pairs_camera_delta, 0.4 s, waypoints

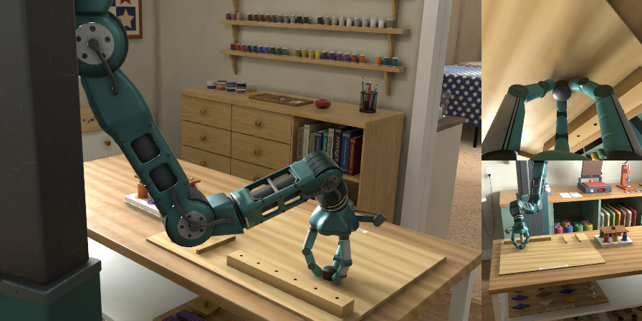R 189 231 1169, -2 96 27, -60 20 -77, 29, tips 0 -22 153, 19 11 153, -21 12 153. Base. Camera 1404, 2 -96 -27

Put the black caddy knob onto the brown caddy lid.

position x=+0 y=-23 z=-6 rotation rx=+0.0 ry=+0.3 rz=+0.0 grip=-18 thumb thumb_x=+0 thumb_y=+10 thumb_z=-5 index index_x=-12 index_y=-6 index_z=-7 middle middle_x=+13 middle_y=-8 middle_z=-7 | base forward=+1 left=+0 turn_left=+0.0
